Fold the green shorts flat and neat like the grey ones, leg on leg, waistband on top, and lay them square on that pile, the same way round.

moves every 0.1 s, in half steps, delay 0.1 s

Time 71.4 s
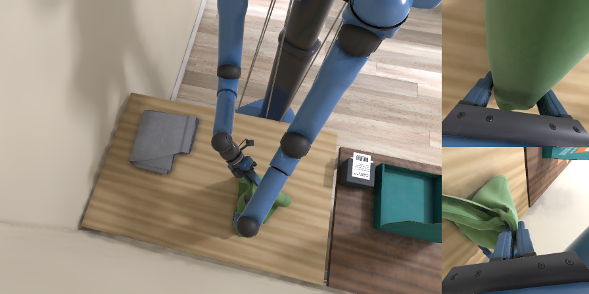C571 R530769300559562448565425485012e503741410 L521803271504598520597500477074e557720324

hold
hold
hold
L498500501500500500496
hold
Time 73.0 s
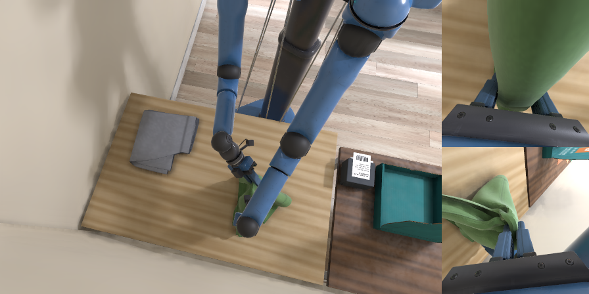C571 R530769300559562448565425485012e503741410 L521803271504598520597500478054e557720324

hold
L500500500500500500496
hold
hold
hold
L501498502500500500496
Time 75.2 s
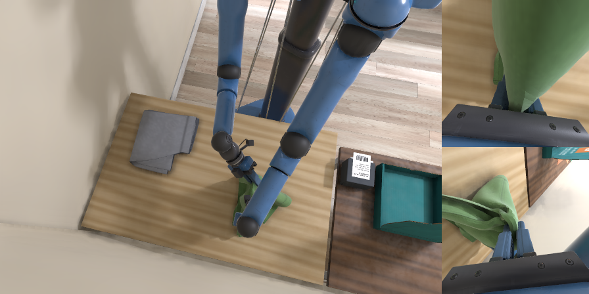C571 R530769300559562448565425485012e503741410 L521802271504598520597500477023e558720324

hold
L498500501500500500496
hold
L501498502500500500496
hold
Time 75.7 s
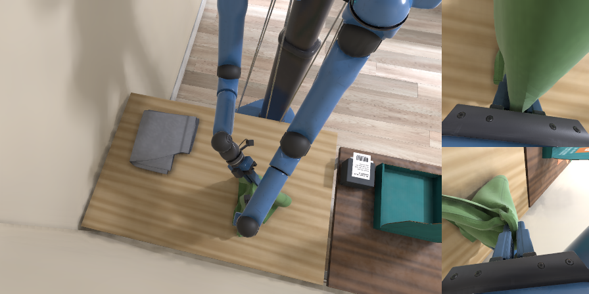C571 R530769300559562448565425485012e503741410 L520803271504598520597500477020e557720324

hold
hold
L500500500500500500496
hold
L500498500500500500506
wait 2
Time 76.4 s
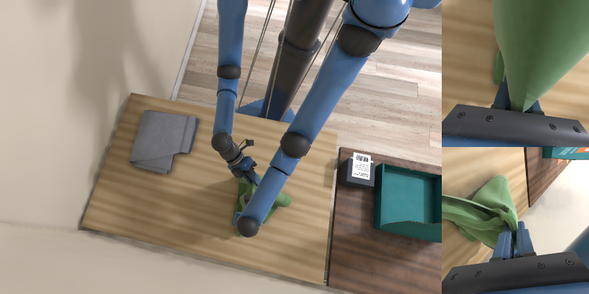C571 R530769300559562448565425485012e503741410 L521803271504598520597500477018e558720324

hold
R500498500501500502500 L500494494498500501500
R500498500501498504500 L499488487494500500500
R501498502502498506500 L498484484490498502500
R501498502502498506500 L498482484488500503500
R500498500502498506500 L500478483486500503500
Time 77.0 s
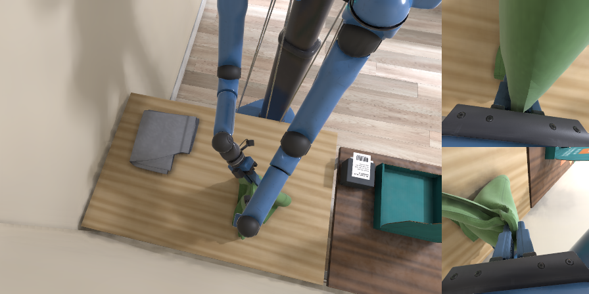C571 R530769300557564449567428485012e503741409 L520800268503599515598500478018e558722325

R500498500502500506500 L499476481484500504500
R501498502503500507500 L499474481484500504500
R501498502503498507500 L499470481484500504500
R498498501503498507500 L499470481484500502500
R500500500505498507500 L499468481482500503500
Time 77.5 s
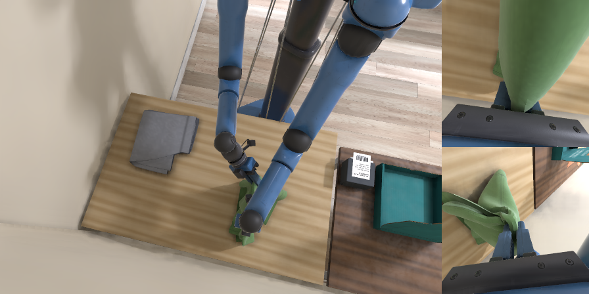C571 R530768300554569452572433484012e504740407 L520793263500600500598500478018e561727330

R500500500505498507500 L500468483483500505500
R501498502503498507500 L500466485483500505500
R501498502503500507500 L501466487483500505500
R501498502503500507500 L499466487484500502500
R501498502502498506500 L500468489484500502506
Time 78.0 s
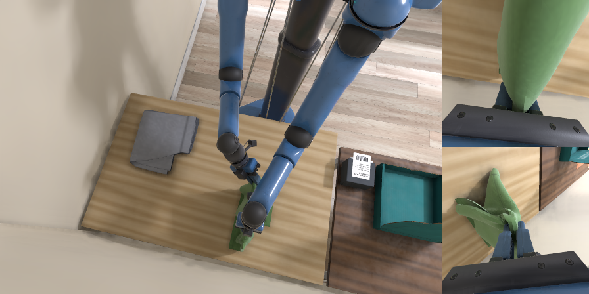C571 R530769300549574455577438482012e504739405 L520784258496598483597500478015e564732336

R500498500502498506500 L501468491484500504500
R500500500504500505500 L502472493486500503500
R501500502504500505500 L502472493488500503506
R501500502502498506500 L503476497490500502500
L501480497490500502506
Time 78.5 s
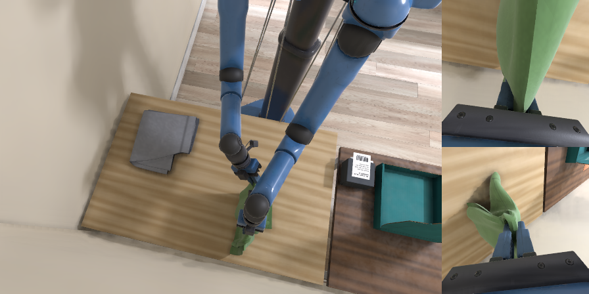C571 R530769300546578458580443481012e505738403 L520776256493595470597500478013e566735340

R501498502501500502500 L499488498
L500496500
hold
hold
hold
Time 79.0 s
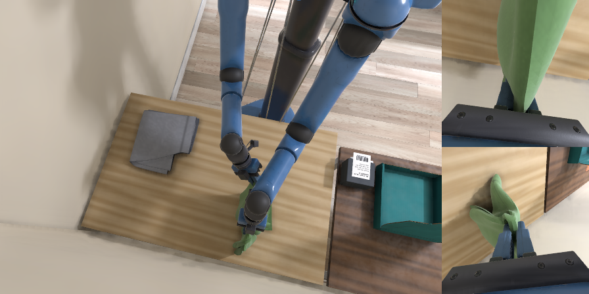C571 R531768300545579458581444481012e505738403 L520774256493594467597500478012e567736341

hold
hold
hold
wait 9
R498492501 L501492502
R500478500e499482498 L501478502e500482500
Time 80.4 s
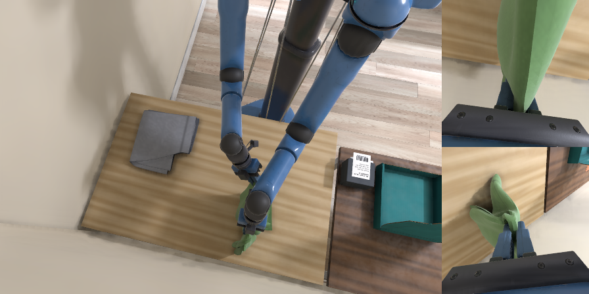C571 R531768300545579458581444481012e505738403 L520774256493594467597500478012e567736341

R501462502e499464498 L500462500e500464500
R501452502e499456498 L500450500e499456498
R501450502e499458498 L501448502e499458498
R501454502e499460498 L501452502e500460500
R501460502e500460500 L501460502e500460500
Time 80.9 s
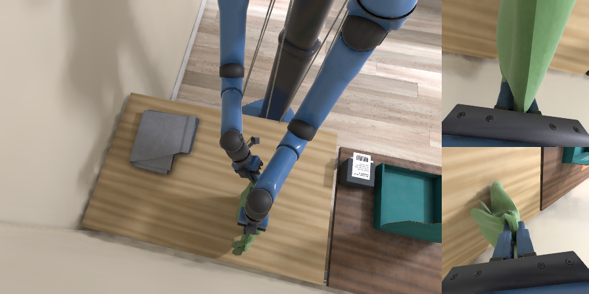C571 R530758300545579458581444481012e505730402 L520764256493594467597500478012e566727341

R500468500e501460502 L500468500e501460502
R500480500e499468503 L500480500e501470502
hold
hold
hold
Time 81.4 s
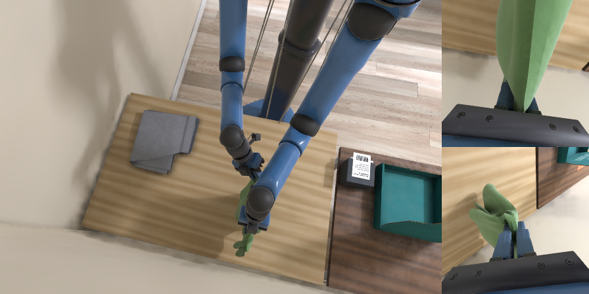C571 R530752300545579458581444481012e505721403 L520757256493594467597500478012e567719341

hold
hold
hold
hold
hold
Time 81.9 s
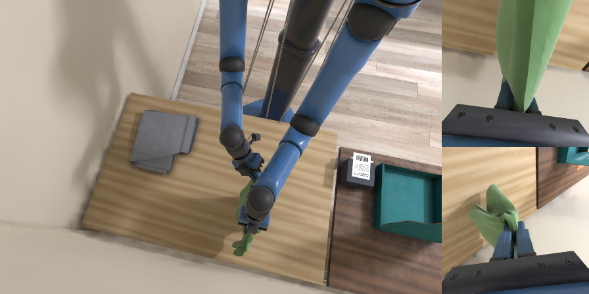C571 R530752300545579458581444481012e505721403 L520757256493594467597500478012e567719341

hold
hold
hold
hold
hold
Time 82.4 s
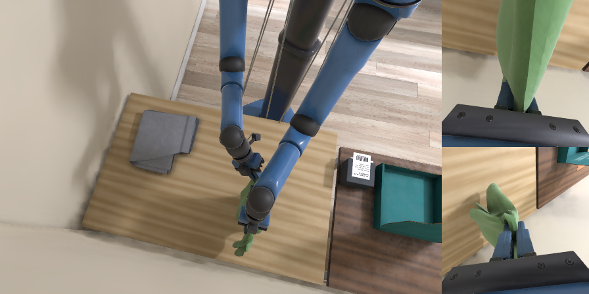C571 R530752300545579458581444481012e505721403 L520757256493594467597500478012e567719341

hold
hold
hold
hold
hold
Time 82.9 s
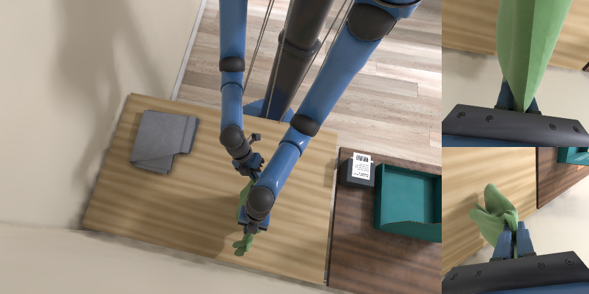C571 R530751300545579458581444481012e505721403 L520757256493594467597500478012e567719341

hold
hold
hold
hold
hold
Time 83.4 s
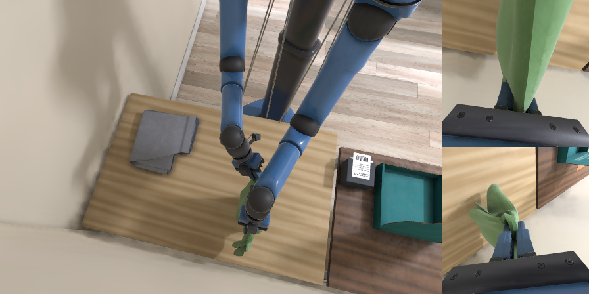C571 R530751300545579458581444481012e505721403 L520757256493594467597500478012e567719341

hold
hold
hold
hold
hold
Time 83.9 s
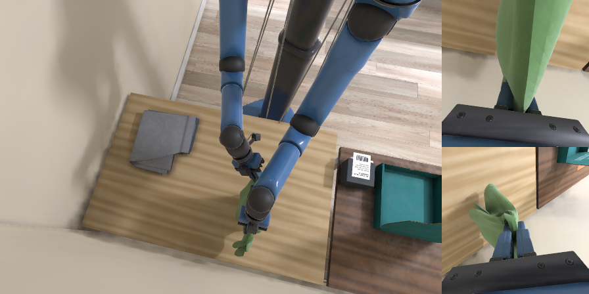C571 R530752300545579458581444481012e505721403 L520757256493594467597500478012e567719341

hold
hold
hold
hold
R501498504 L501498504
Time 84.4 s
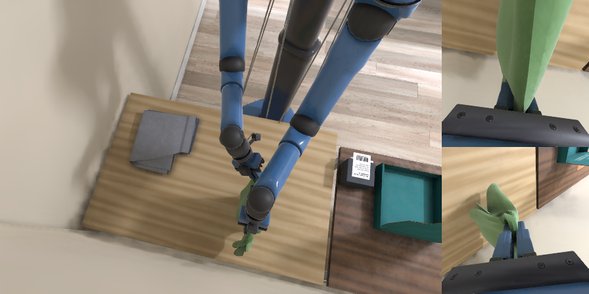C571 R530751300545579458581444481012e505721403 L520757256493594467597500478012e567719341

R502498506 L502498506
R504498509500498500500 L506498509500498500500
R505498513500496500500 L509498512
R507498517500496500500 L513498516500496500500
R510500520501496502500 L516496519
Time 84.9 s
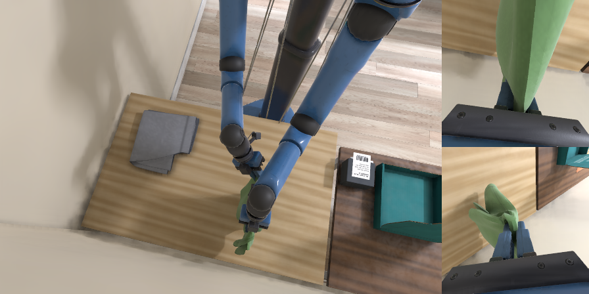C571 R531751301545579459581444483012e505722404 L521757257493594467598500479012e567720342

R511498523501496502500 L518498523501496502500
R512496525500494500500 L520498524501494502500
R513498527502494499500 L522498528502494499500
R514498531503494501500 L522496528502494499500
R515498533501492502500 L525496531502494499500
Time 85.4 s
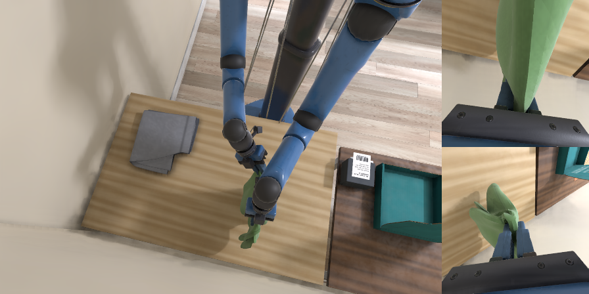C571 R534751307546580461582445486012e506724408 L527757263494594467599501483012e571723348

R516498535501492502500 L528496532500494500500
R516498535501492502500 L527498535500492500500
R517498536503492501500 L530498538502492499500
R519498538502492499500 L530498538503492501500
R520498539500492500500 L530498538503492501500
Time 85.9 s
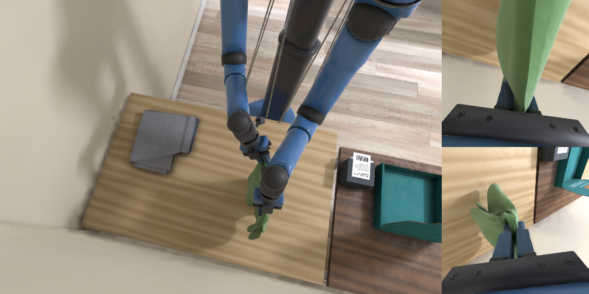C571 R538751317548581466584447491012e507726414 L534756273496594468599501490012e576727356

R518498540501490502500 L531496540502492499500
R518496540501490502500 L531496540500492500500
R518498540503490501500 L531498540500492500500
R518498540503492501500 L532498539502492499500
R518498540501492502500 L532496539502492499500
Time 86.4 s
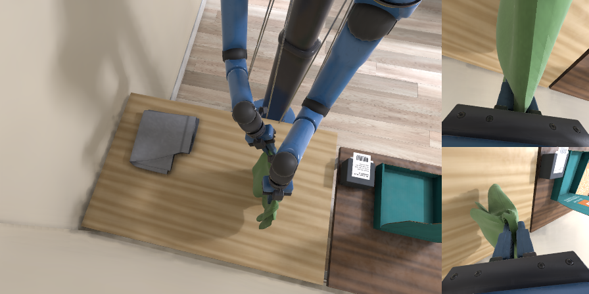C571 R544750328549582470585448499012e508728420 L542756283498595468600502498012e582730365

R519498538501492502500 L530496538503492501500
R519498538501490502500 L528498538503492501500
R517498536501490502500 L527498537502494499500
R517498536503492501500 L528498534500494500500
R516498535503494501500 L528496532500492500500
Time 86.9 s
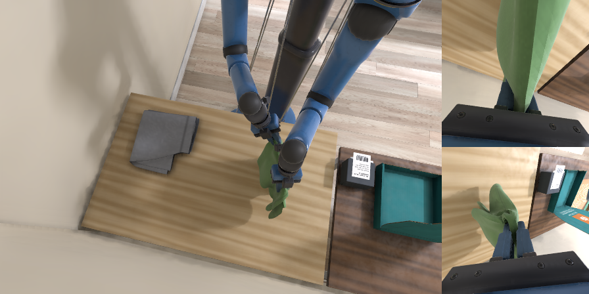C571 R549750338550583475586450505012e509730427 L551756294500595470600502505012e588732374

R515498533501494502500 L526496533502492499500
R514498531500492500500 L523498532502494499500
R513498527502492499500 L522498528500496500500
R512498525503494501500 L520498524500496500500
R511498523501496502500 L519498521502494499500
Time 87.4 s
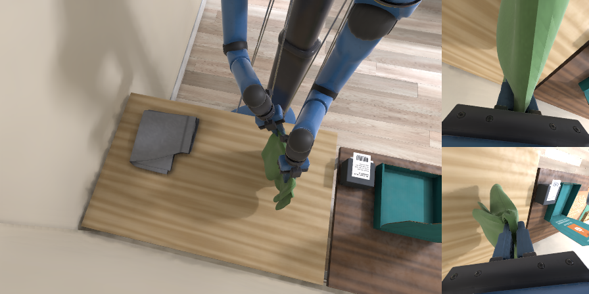C571 R553750347551584479586450511012e509731431 L558755302501595470599502511012e593732383

R508500520500496500500 L515498518
R507500517502496499500 L513498516500498500500
R505498513 L510498513501498502500
R504498509500498500500 L506498509
R502500506 L504498505500498500500
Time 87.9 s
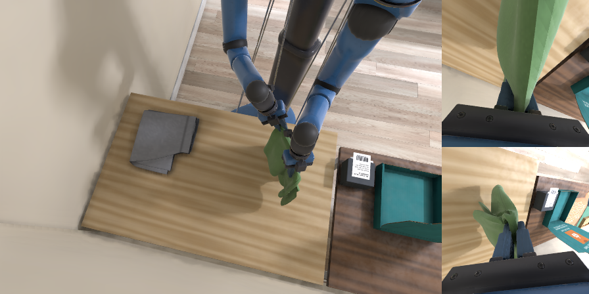C571 R555750352551584482586451513012e509731434 L562755307502596471599502514012e596732388

R501500504
L501500502500500500506
R500498500
L500498500
hold
